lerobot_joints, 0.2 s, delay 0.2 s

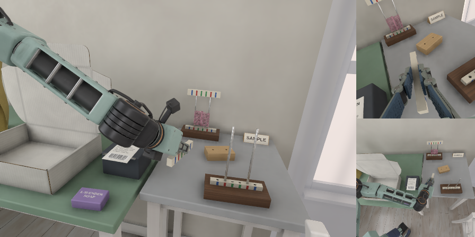R joints -63 83 -64 123 -20 -72 -109, 620 151 102, 77 35 -54, 41 -91 -1, 15. Torso joints 386. Camera 262 -271 389, 59 73 -34, 79 -62 5
{"j1.pos": -63.3, "j2.pos": 82.9, "j3.pos": -63.8, "j4.pos": 122.8, "j5.pos": -19.7, "j6.pos": -71.8, "j7.pos": -108.9, "grip.pos": 11, "t1.pos": 386.3}

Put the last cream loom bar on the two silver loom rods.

{"j1.pos": -68.2, "j2.pos": 76.2, "j3.pos": -66.0, "j4.pos": 121.2, "j5.pos": -20.1, "j6.pos": -48.3, "j7.pos": -99.6, "grip.pos": 6, "t1.pos": 386.3}
